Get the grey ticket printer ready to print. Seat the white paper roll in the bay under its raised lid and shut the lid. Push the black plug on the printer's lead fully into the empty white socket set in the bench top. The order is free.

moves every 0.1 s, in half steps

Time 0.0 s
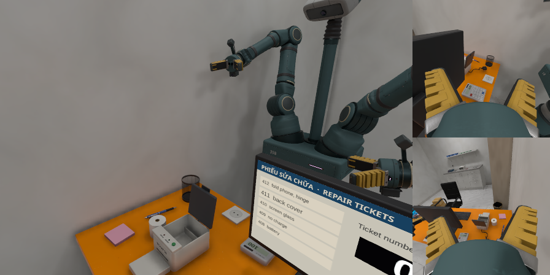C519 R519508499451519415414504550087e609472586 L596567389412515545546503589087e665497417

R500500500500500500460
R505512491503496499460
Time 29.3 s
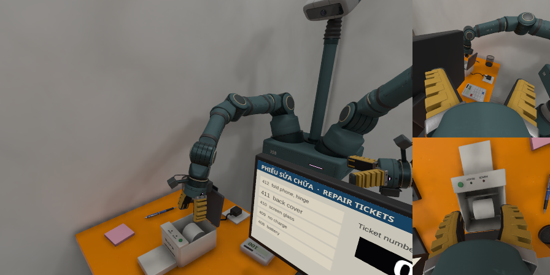C519 R491615408480597484437500578058e528545492 L596567389412515545546503589087e665497417

R544424533492500510460
R548420538492500510462
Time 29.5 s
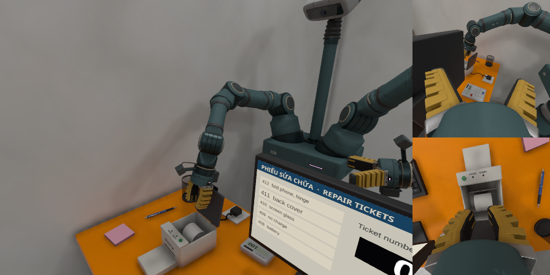C519 R496606411476595481437500578020e526533499 L596567389412515545546503589087e665497417

R556424544492500511500
R564436553491500513500
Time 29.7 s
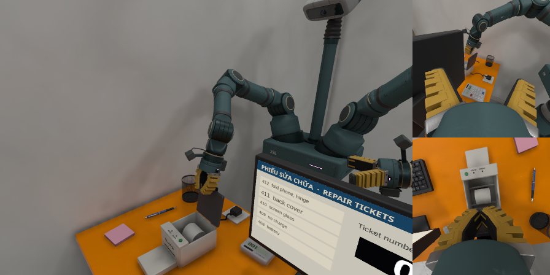C519 R502598416472593478437499578000e526521505 L596567389412515545546503589087e665497417

R568468563489500512500
R569508570489500512500
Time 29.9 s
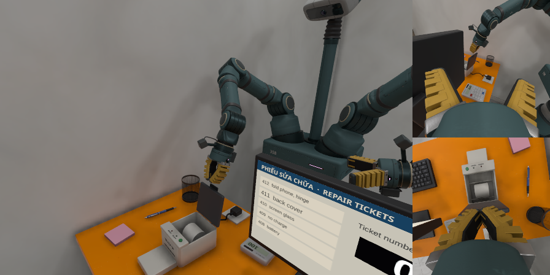C519 R509593423467590473437500578000e528511511 L596567389412515545546503589087e665497417

R548548549492500511500
R519576515492500511500
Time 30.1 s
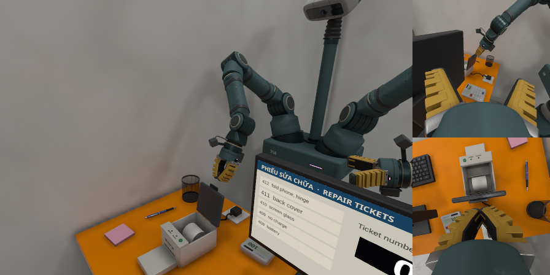C519 R515598429462588470437500578000e530507513 L596567389412515545546503589087e665497417

R487570482492500510500
R463536464495500504500
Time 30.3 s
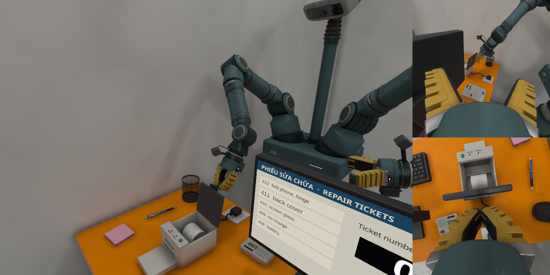C519 R514606427459585468437499578000e530511509 L596568389412515545546503589087e665497417

R451506457
R447490455
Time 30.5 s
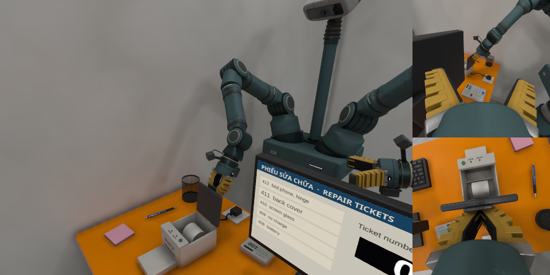C519 R509607423459585467437500578000e529515506 L596567389412515545546503589087e665497417

R444490453501500498500
R438496450
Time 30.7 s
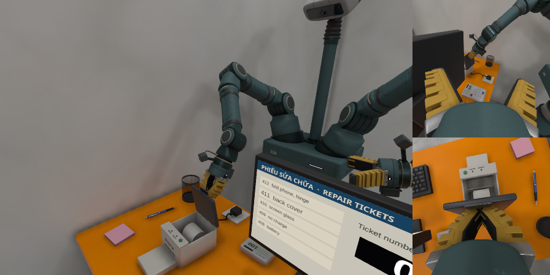C519 R503606418459585467437500578000e528518505 L596567389412515545546503589087e665497417

R436510447
R434524446500500500500
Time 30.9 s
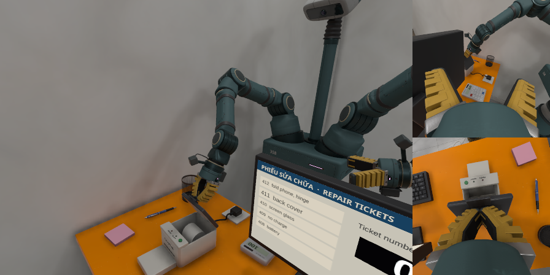C519 R496607412460586468437500578000e527525501 L596567389412515545546503589087e665497417

R440538451
R444550453501500498500
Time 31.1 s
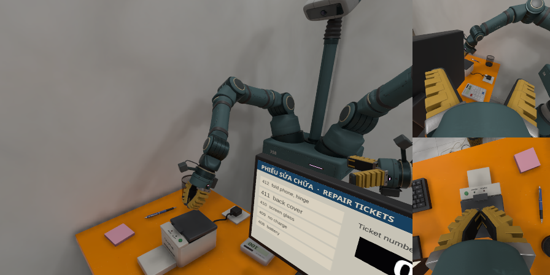C519 R489611406460586468437500578000e527534497 L596567389412515545546503589087e665497417

R455554462
R464556469
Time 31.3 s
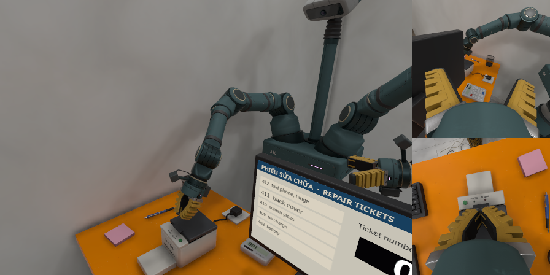C519 R483617402461587469437500578000e528545492 L596567389412515545546503589087e665497417

R478546479
R491534491
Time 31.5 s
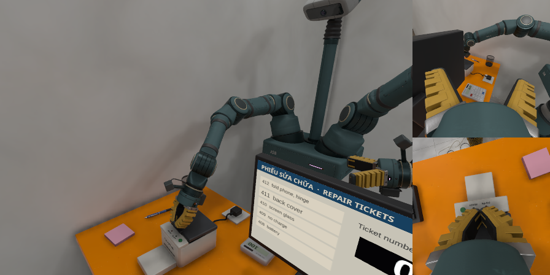C519 R481622400461587469437500578000e530552489 L596567389412515545546503589087e665497417

R499528497
R500532500
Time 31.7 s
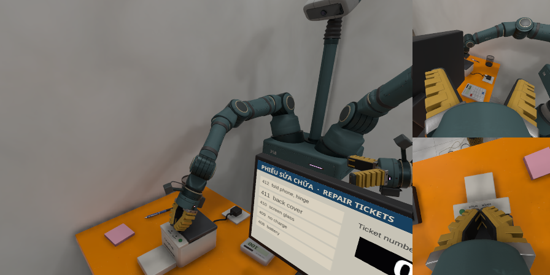C519 R480623400461586468437500578000e531554489 L596567389412515545546503589087e665497417

R500532500
R498502499500500500500
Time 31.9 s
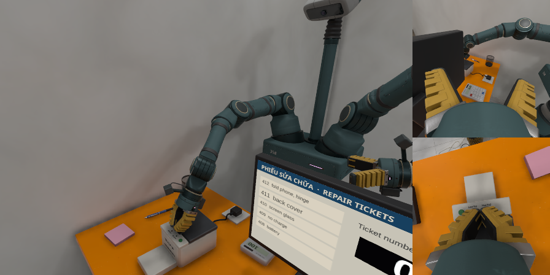C519 R480624400460586468437500578000e531555489 L596567389412515545546503589087e665497417

hold
hold
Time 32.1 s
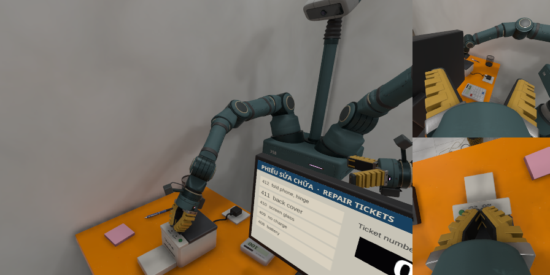C519 R480624399460586468437500578000e531554489 L596567389412515545546503589087e665497417

hold
hold
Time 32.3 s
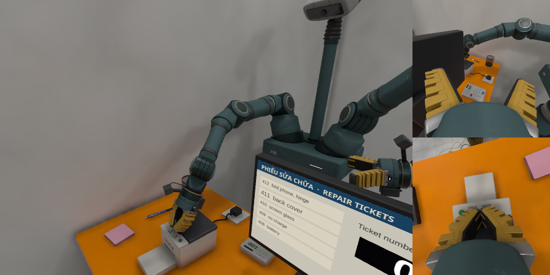C519 R480624399460586468437500578000e531555489 L596567389412515545546503589087e665497417

R500500500500500500540
R503480504500500500540
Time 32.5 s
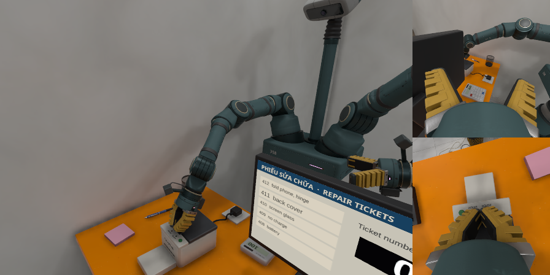C519 R480624399460586468437500578000e531554489 L596567389412515545546503589087e665497417

R507456508500500500540
R518432526500500500540
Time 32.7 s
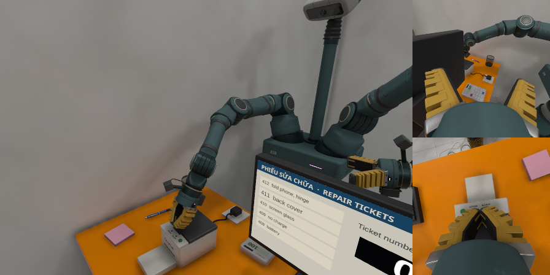C519 R481619400460586468437500578000e529550490 L596567389412515545546503589087e665497417

R530424546500500500540
R535428558500500500540
